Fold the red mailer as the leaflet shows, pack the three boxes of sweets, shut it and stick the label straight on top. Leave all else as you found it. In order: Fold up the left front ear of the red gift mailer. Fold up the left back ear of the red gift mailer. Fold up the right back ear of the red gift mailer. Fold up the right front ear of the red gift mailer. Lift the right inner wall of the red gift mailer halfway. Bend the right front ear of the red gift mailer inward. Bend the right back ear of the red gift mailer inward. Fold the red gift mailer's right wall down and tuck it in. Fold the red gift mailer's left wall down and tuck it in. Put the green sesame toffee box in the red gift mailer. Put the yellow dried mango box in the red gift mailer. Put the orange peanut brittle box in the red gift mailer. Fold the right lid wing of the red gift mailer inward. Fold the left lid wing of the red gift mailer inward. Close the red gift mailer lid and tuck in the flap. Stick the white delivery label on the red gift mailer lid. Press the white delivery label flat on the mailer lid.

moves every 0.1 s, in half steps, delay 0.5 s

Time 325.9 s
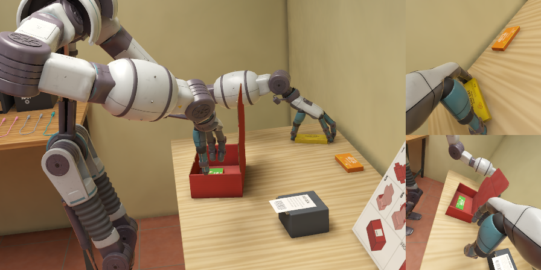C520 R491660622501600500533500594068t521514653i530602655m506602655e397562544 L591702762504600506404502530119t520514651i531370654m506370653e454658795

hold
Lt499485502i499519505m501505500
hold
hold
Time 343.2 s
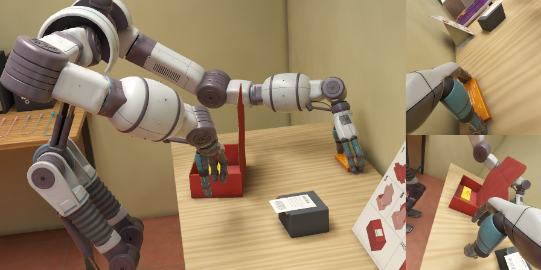C520 R491677622501600500533500594068t521514653i530602655m506602655e405565544 L611701700513599501487500599119t521515651i530370653m505372654e499647763

hold
hold
hold
hold
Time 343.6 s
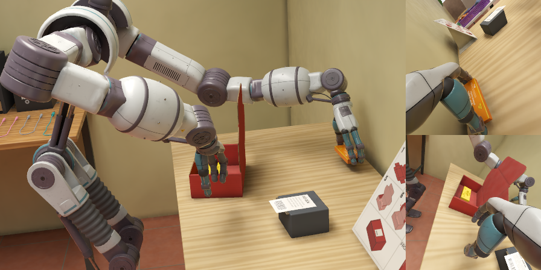C520 R491677622501600500533500594068t521514653i530602655m506602655e405565544 L611694700513599502487500599119t521516651i530371654m505373654e500645764

L498500502
L499500504
hold
hold
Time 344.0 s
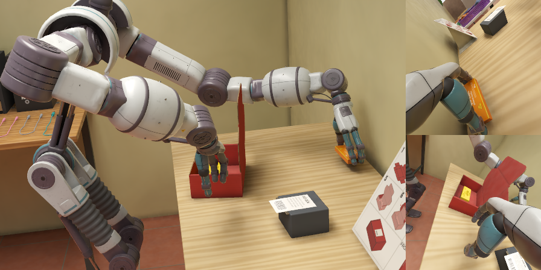C520 R491677622501600500533500594068t521514653i530602655m506602655e405565544 L611694700513599502487500599119t521516651i530371654m505373654e500645764

hold
L500454500
L497412509
L488408537500502500500
L473438568
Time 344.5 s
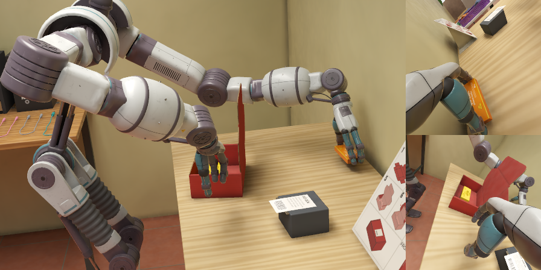C520 R491677622501600500533500594068t521514653i530602655m506602655e405565544 L611694701513599502487500599119t521516651i530371654m505373655e500646765

L467464591500502502500
L465482601498504502500
L463492604498504502500
L461492604500504500500e470514598
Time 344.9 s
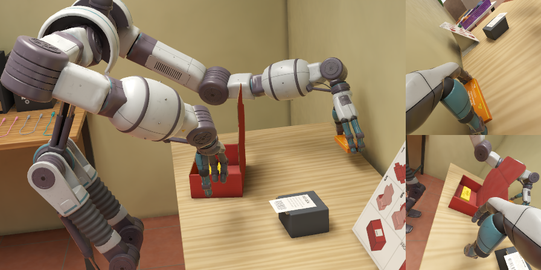C520 R492677622501600500533500594068t521514653i530602655m506602655e405565544 L610682702513599502487500599119t521516651i530371654m505373655e501644767

L461492602500504500500e471506602
L457492605500504502500
L450494600501504504500
L443494591500504502500
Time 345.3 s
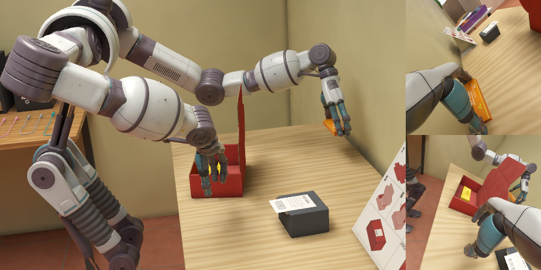C520 R491677622501600500533500594068t521514653i530602655m506602655e405565544 L603675721513599501489500599119t521516651i530371654m505373655e497649780

L428494575500504502500
L411496562500504502500
L400496544500504502500
L395498526498504502500
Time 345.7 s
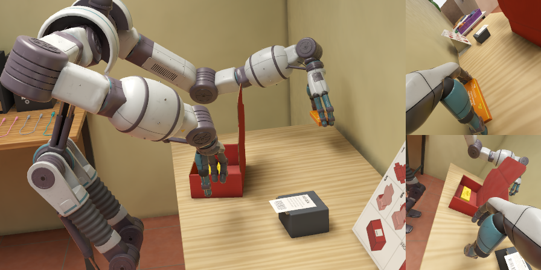C520 R491677622501600500533500594068t521514653i530602655m506602655e405565544 L594673743513599501492500600119t521517651i530371654m505373655e490653800

L393500516498504502500
L391502515500504502500
L391500515e422526540
L391500515501504504500e421524536
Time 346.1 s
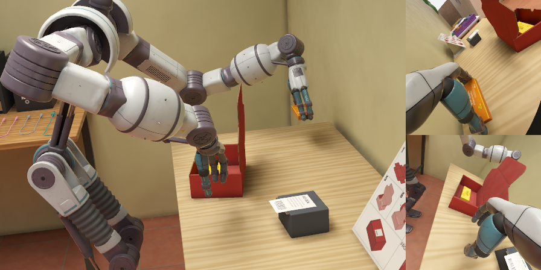C520 R491677622501600500533500594068t521514653i530602655m506602655e405565544 L578672759514599501495500600119t521517651i530371654m505373655e477659815

L391500513e421518538
L391500515498504502500e418514541
L391502513498504502500e413510539
L391500513500504502500e415506537
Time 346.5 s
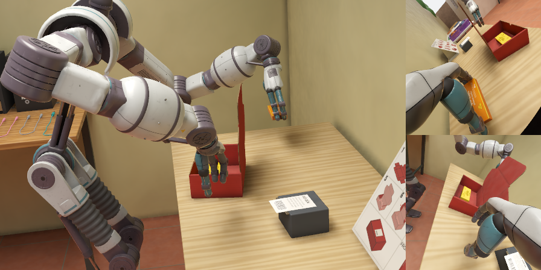C520 R491677622501600500533500594068t521514653i530602655m506602655e405565544 L554672763514599500498500600119t521517651i530371654m505373655e460665827

L391500505500504502500e416504533
L395500492498506502500e421504524
L408500463e446508505
L424500434501504504500e475518484
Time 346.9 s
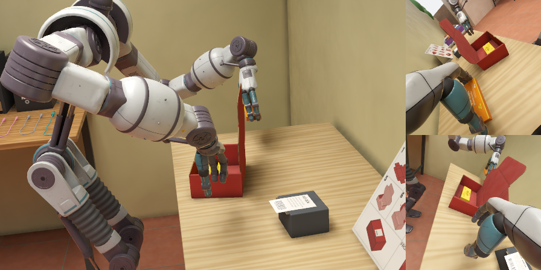C520 R491677622501600500533500594068t521514653i530602655m506602655e405565544 L531672766514599500500500600119t521517651i530371654m505373655e442670835

L448500410501504504500e510526462
L470496398500504502500e533530446
L481498392498504502500e546532437
L486496393498504500500e547532431
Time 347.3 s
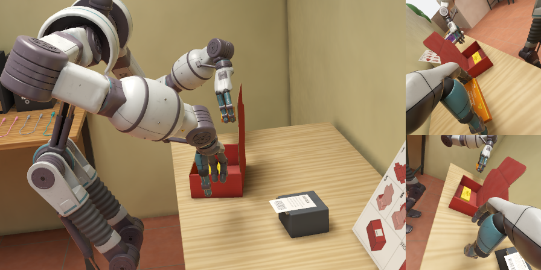C520 R491677622501600500533500594068t521514653i530602655m506602655e405565544 L508672766514599499503500600119t521517651i530371654m505374655e424671843

L486496393498504500500e546530425
L484496393498504500500e543528422
L483498391498504500500e541526420
L485496391498504500500e540524416
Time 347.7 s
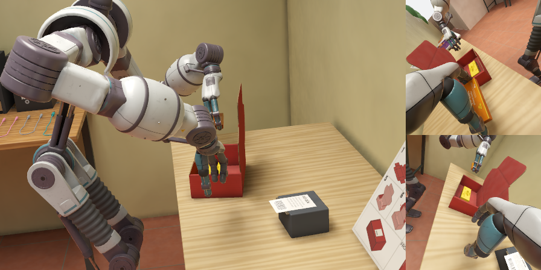C520 R491677622501600500533500594068t521514653i530602655m506602655e405565544 L498672746513599500506499600119t521517651i530371654m505374655e424676835

L486496393498504500500e536520415
L486500395498504498500e530516418
L491520402498504498500e514516429
L502544418
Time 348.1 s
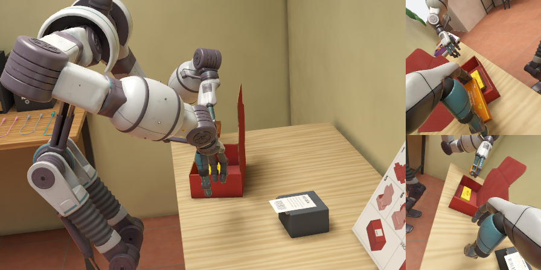C520 R491677622501600500533500594068t521514653i530602655m506602655e405565544 L494672723512599500509499600119t521517651i530371654m505374655e434683819

L514572451498502500500
L521588482
L516570499
L507540503
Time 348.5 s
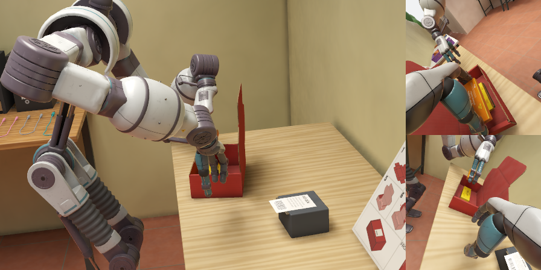C520 R491677622501600500533500594068t521514653i530602655m506602655e405565544 L491672699513599499512499599119t521517651i530371654m505374655e443687801

L500524502
L500522502e480506503
L500514502
hold
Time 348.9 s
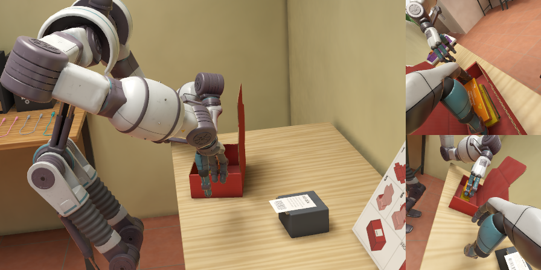C520 R491677622501600500533500594068t521514653i530602655m506602655e405565544 L493687690512599499513499599119t521517651i530371654m505374655e440689795

hold
L500500500
hold
hold
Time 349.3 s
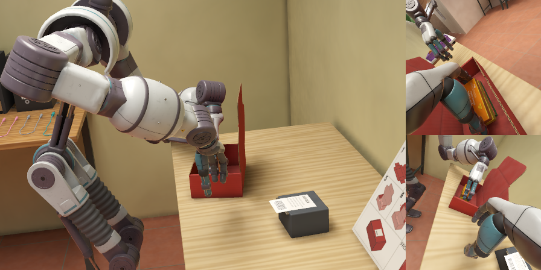C520 R491677622501600500533500594068t521514653i530602655m506602655e405565544 L494693690512599498513500599119t521517651i530371654m505374655e436690796

hold
Lt501489503i499509502m500501500
Lt501500500i500499500m500500501
Lt500501500m500499500
hold
Li500498499m500498499
Lt500499500m500498500
Lt500503499i500493497m500495499
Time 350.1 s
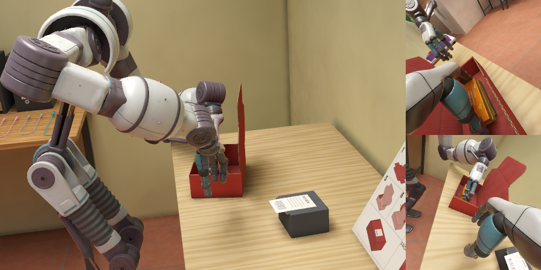C520 R491677622501600500533500594068t521514653i530602655m506602655e405565544 L494693690512599498513500599119t521518650i530371654m505374655e436690796

Lt500506497i500489494m500492497
Lt500506495i500489493m500490495
Lt500502497i500489493m500494496
Lt500499500i500494496
Lt502498501i500501500
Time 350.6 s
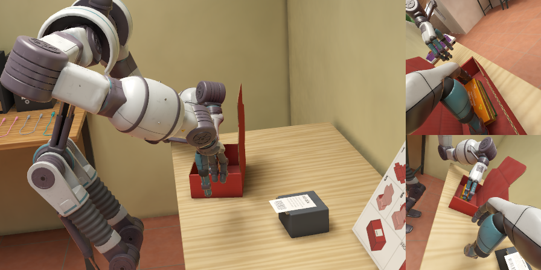C520 R491677622501600500533500594068t521514653i530602655m506602655e405565544 L494693690512599498513500599119t521520650i530371654m505371654e436690796

hold
Lt500499500
hold
hold
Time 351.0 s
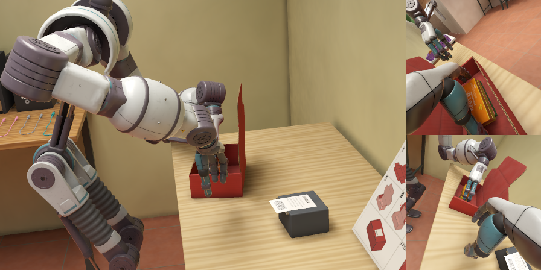C520 R491677622501600500533500594068t521514653i530602655m506602655e405565544 L494693690512599498513500599119t521525646i530359647m505362650e436690796

R502494500 L502494500e510488512
R504476499e494490499 L504476499500500498500e530458533
R504456501500500498500e486480498 L508456501499500496500e543426547
R502444502e481476497 L506442501e543410549
R500442500500500498500e479474497 L502440500e538408544
